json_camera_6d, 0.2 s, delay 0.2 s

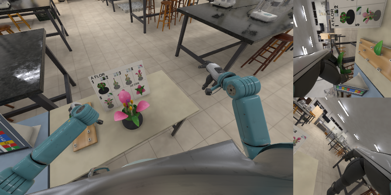R 295 -108 568, -2 14 99, -5 -99 14, 96, tips 15 -12 123, 21 106 124, 4 106 125. L -403 103 572, -71 58 40, 35 79 -51, 4, tips 15 -33 124, 16 -60 125, 6 -45 62. Base. Head -13 53. Camera 1537, 0 -60 -80
{"right": {"position": [0.295, -0.108, 0.568], "rotation": [-0.999, 0.046, -0.025, -0.050, -0.989, 0.143], "gripper": 0.096, "thumb": [0.015, -0.012, 0.123], "index": [0.021, 0.106, 0.124], "middle": [0.004, 0.106, 0.125]}, "left": {"position": [-0.403, 0.103, 0.572], "rotation": [0.611, 0.220, 0.761, 0.352, 0.785, -0.510], "gripper": 0.004, "thumb": [0.015, -0.033, 0.124], "index": [0.016, -0.060, 0.125], "middle": [0.006, -0.045, 0.062]}, "base": [0.000, 0.000, 0.000], "head": [-0.228, 0.932]}

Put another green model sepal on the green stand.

{"right": {"position": [0.294, -0.108, 0.568], "rotation": [-0.999, 0.047, -0.025, -0.050, -0.989, 0.143], "gripper": 0.096, "thumb": [0.015, -0.012, 0.123], "index": [0.021, 0.106, 0.124], "middle": [0.004, 0.106, 0.125]}, "left": {"position": [-0.403, 0.103, 0.572], "rotation": [0.610, 0.220, 0.761, 0.352, 0.785, -0.509], "gripper": 0.000, "thumb": [0.016, -0.045, 0.121], "index": [0.017, -0.050, 0.122], "middle": [0.006, -0.045, 0.063]}, "base": [0.043, 0.016, -0.096], "head": [-0.228, 0.932]}
